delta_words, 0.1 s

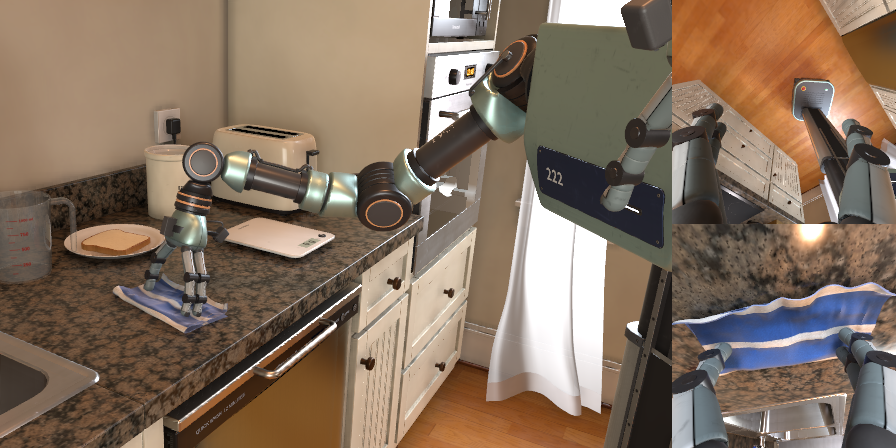R -260 473 995, -21 95 -25, 71 -3 -70, 119, tips 0 -68 145, 12 67 147, -12 68 147. L 230 111 370, 0 100 0, -28 0 96, 126, tips 0 75 145, 12 -74 147, -12 -74 147. Camera 1404, 2 32 95, 100 -5 0

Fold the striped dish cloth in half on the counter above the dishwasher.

R left 1 up 11 away 1 cw 2 tipright 1 close 10t500507502i500495501m500495501 L right 0
